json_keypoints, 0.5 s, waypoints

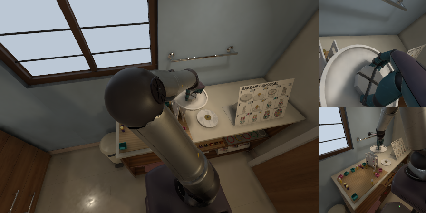R 480 -136 308, 2 -3 -100, 63 -78 3, 61, tips 15 7 124, 24 83 125, 6 83 125, -10 42 56, -22 42 51. Base. Head -11 52. Camera 15 140 853, 60 -12 -79, -20 -98 0
{"arm": {"points": [478.3, -132.8, 428.1, 454.9, -104.5, 307.0, 505.8, -167.3, 309.4], "thumb": [15.2, 7.3, 124.4], "index": [23.7, 83.1, 125.2], "middle": [5.6, 83.0, 124.8], "ring": [-10.0, 42.4, 56.1], "little": [-21.8, 42.2, 50.8]}, "base": [0.0, 0.0, 0.000], "head": [-0.199, 0.908]}

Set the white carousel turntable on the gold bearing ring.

{"arm": {"points": [463.8, -278.1, 343.6, 449.6, -250.8, 223.0, 482.8, -308.0, 224.3], "thumb": [15.6, 25.4, 123.4], "index": [22.7, 74.0, 124.6], "middle": [5.8, 75.0, 123.3], "ring": [-10.1, 42.6, 55.9], "little": [-21.1, 41.3, 51.4]}, "base": [0.1, -0.1, 0.001], "head": [-0.196, 0.908]}
